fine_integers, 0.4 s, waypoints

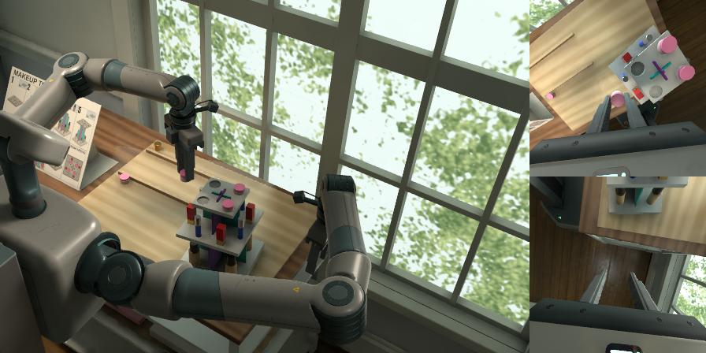R 494 -480 208, 0 10 -100, 100 0 0, 51. L 518 -54 296, 0 0 -100, -40 -92 0, 31. Base. Camera -517 -853 1372, 68 36 -64, 50 -86 5
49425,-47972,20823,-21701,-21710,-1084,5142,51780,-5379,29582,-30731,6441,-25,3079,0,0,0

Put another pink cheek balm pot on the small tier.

49426,-48004,20804,-21698,-21709,-1094,5142,48048,-13829,31905,-30412,7946,1,2473,4,-2,5
